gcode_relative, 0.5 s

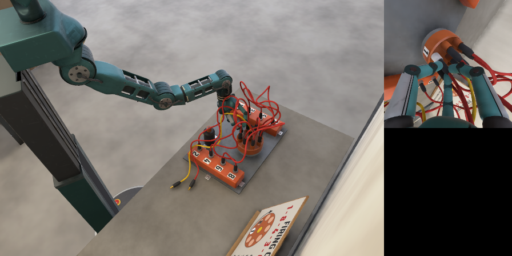R 625 -121 150, 26 -65 -71, 26 -67 70, 13, tips 0 -22 152, 9 5 149, -12 7 150. Base. Camera 149 -841 1180, 20 61 -77, 91 -40 -8

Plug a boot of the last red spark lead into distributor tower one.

G91 G1 X0.0 Y0.0 Z0.0 A0.0 B0.0 C0.0 S38.3
M100 (thumb) 0.0 -3.4 0.7
M100 (index) 35.7 21.0 16.6
M100 (middle) -30.3 16.9 15.3
